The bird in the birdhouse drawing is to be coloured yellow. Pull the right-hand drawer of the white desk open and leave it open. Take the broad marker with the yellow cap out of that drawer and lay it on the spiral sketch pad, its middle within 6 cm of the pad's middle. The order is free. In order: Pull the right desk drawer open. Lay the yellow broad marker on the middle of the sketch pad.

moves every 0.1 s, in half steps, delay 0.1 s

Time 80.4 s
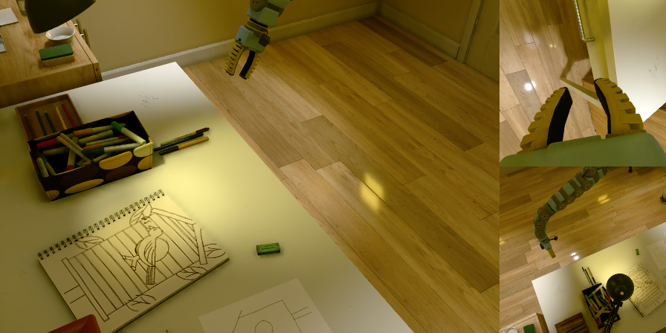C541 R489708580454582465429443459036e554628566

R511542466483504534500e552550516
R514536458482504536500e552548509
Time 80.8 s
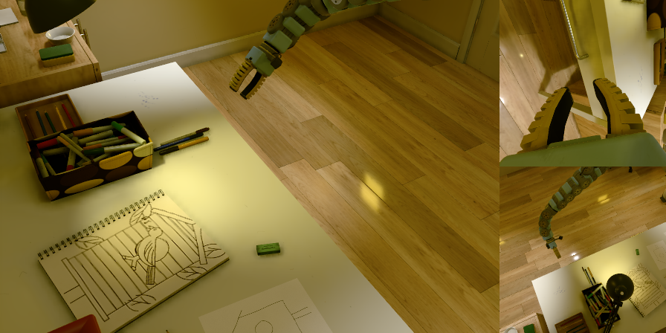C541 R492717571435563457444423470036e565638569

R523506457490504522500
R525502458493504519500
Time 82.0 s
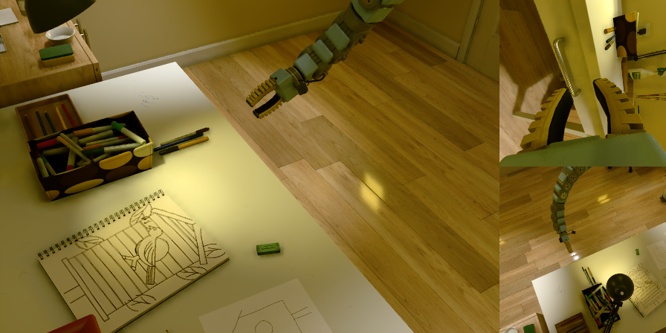C541 R501714550420542457463409480036e583639569

R500518500e495514502
R500534500e495530502
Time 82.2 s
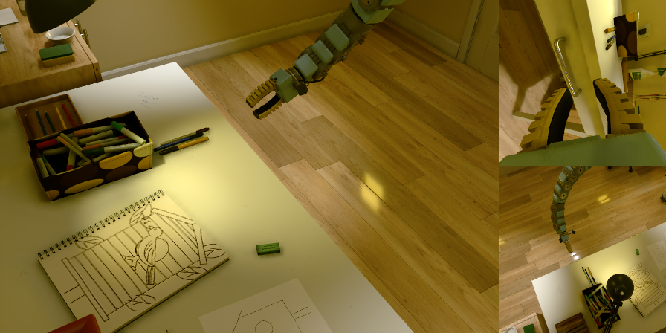C541 R501715550420542457463409480036e583639569

R500544500e498544499
R501548498e499548497
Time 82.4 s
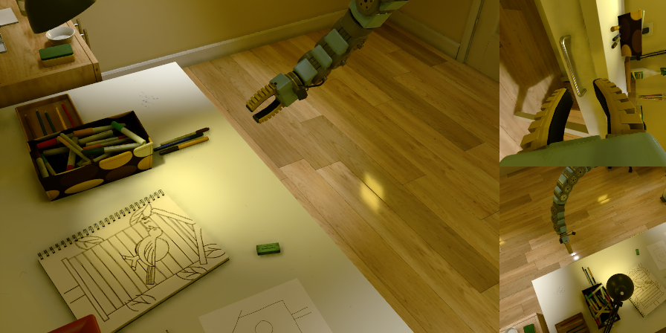C541 R501720551420542457463409480036e582643569

R501544498e501544498
R499532502e501530503
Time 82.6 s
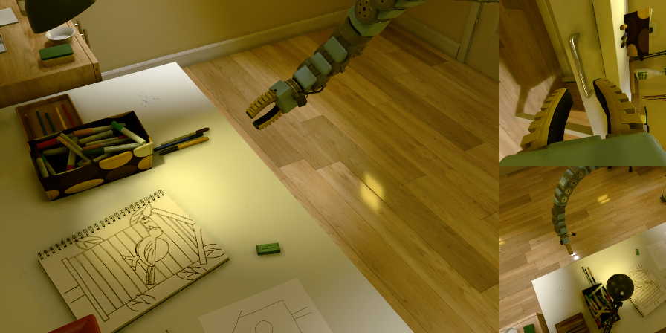C541 R501725550420542457463409480036e582648569

R500514504
hold
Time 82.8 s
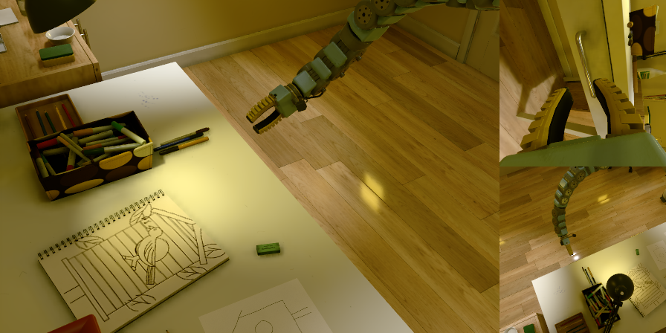C541 R501728551420542457463409480036e582652569

hold
hold
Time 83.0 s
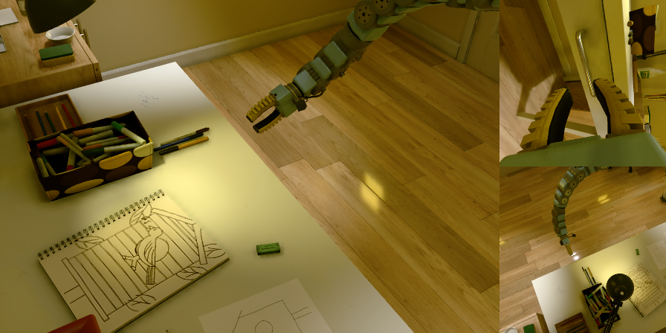C541 R501728551420542457463409480036e582652569

hold
R484506485499500504500
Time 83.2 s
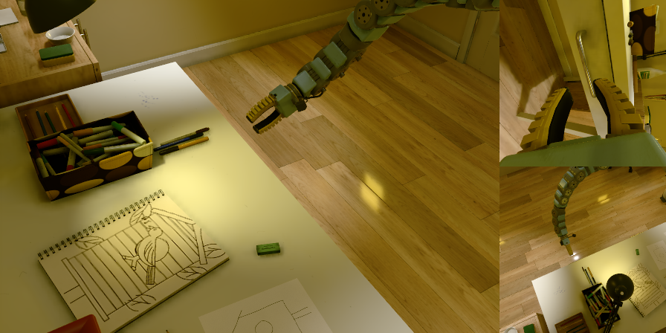C541 R501728551420542457463409480036e582652569

R466512472497500507500
R452516462494500510500
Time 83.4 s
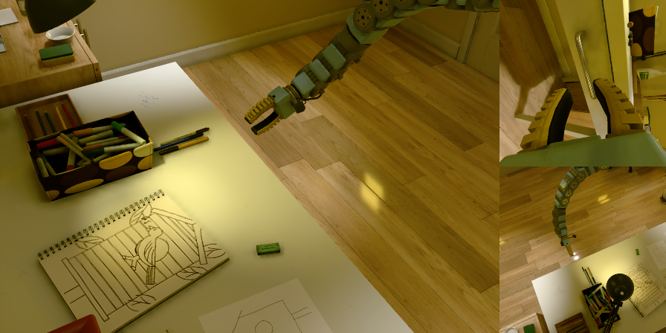C541 R498730547420540456465408481036e580656566

R450518468494502510500
R458518469496502509500
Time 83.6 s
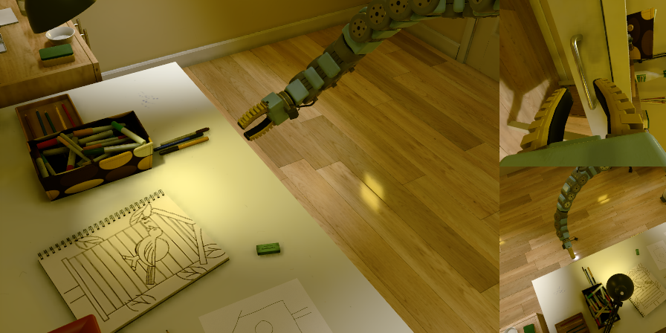C541 R492732543418535455469406484036e577663561

R466512478
R475510486
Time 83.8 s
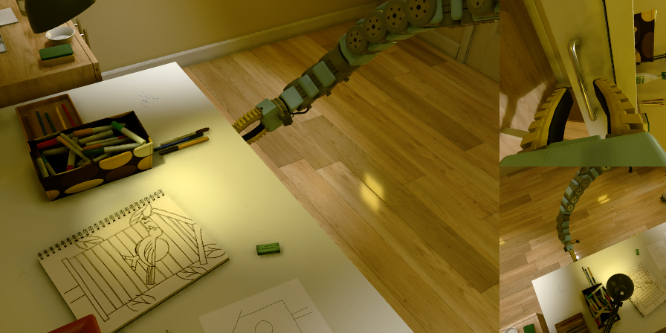C541 R489733541418534454470406484036e576665559

R483506494499502502500
R493504497
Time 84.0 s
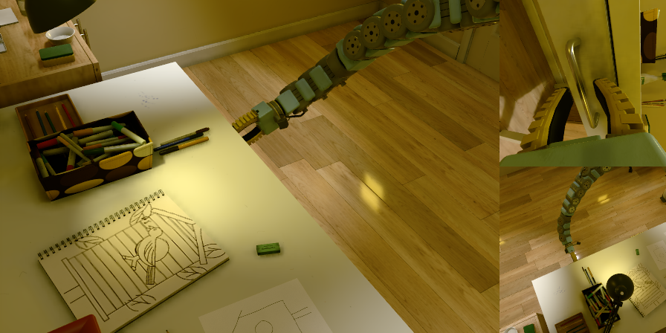C541 R486734540417533454471406484036e575668556

hold
hold
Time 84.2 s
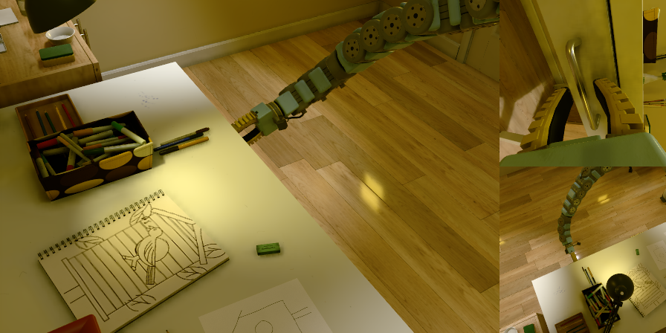C541 R486734539417533455471406485036e574669555

R500500500500502500464
hold
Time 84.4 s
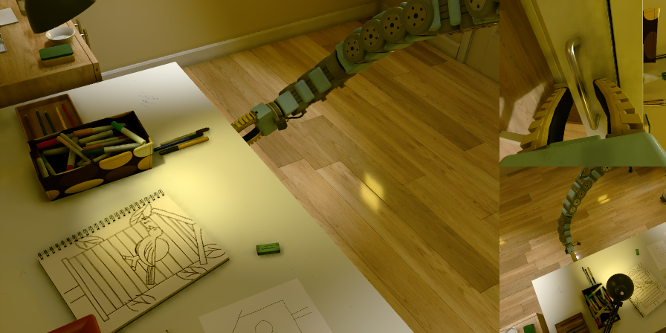C541 R486734539417533455471406485036e574669555

hold
hold
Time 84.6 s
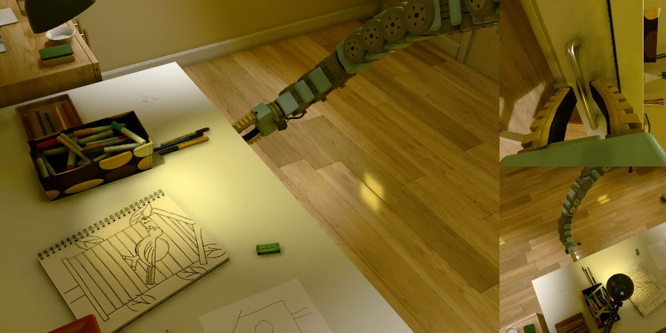C541 R486734539417533455471405485008e574669555

hold
hold
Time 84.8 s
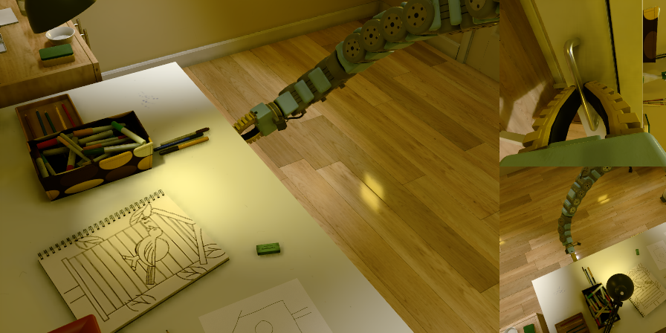C541 R485734539417533455471405485006e574669554

R505500504
R517500511
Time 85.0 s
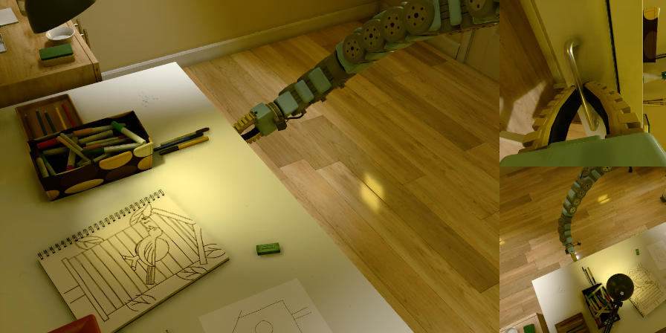C541 R486734539417533455471405485005e575669555

R533500519e520488527
R552500531
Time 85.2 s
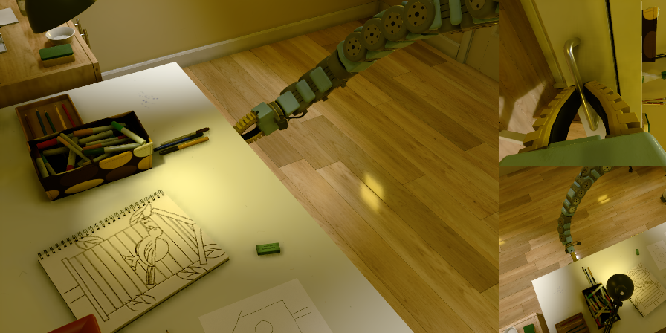C541 R487734540417533455471405485005e575669555

R566500536
R576500542
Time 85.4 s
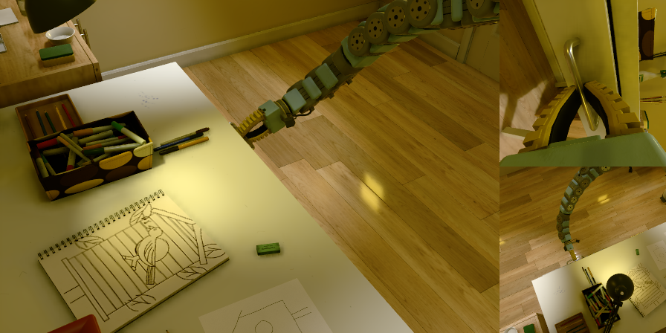C541 R493734543417533455471405485005e579667559

R581500546
R585500547
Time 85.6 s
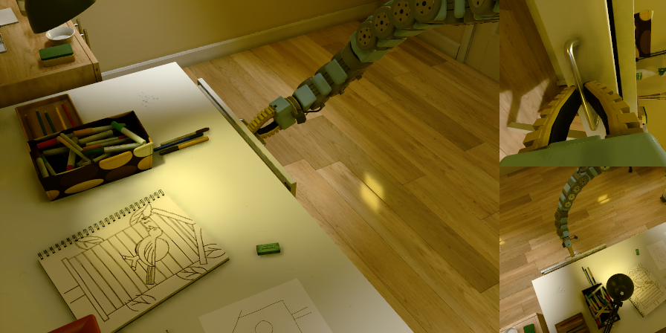C541 R504734549417533455471405485005e587665566

R587500548
R587500548
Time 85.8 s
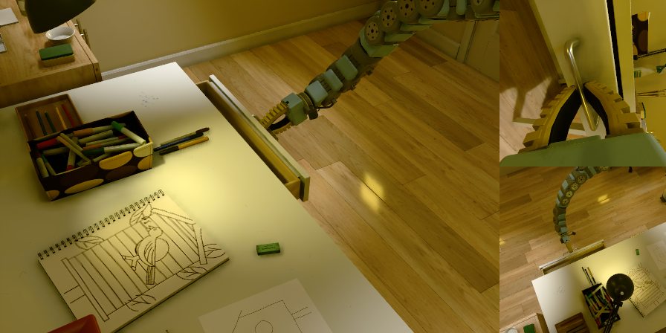C541 R511734553417533455471405485005e591664568

R587500548e552488537
R585500547e552490533
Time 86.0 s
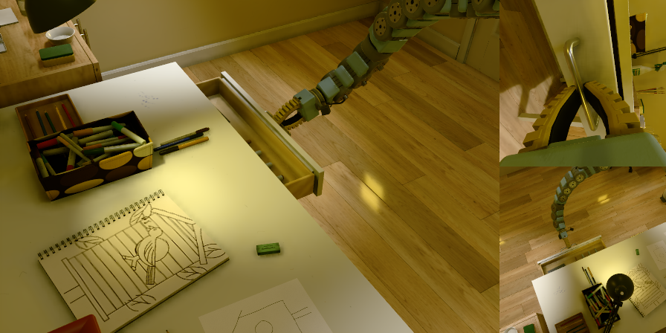C541 R521734558417532455471405485005e597663572

R579500545e552494526
R572500541
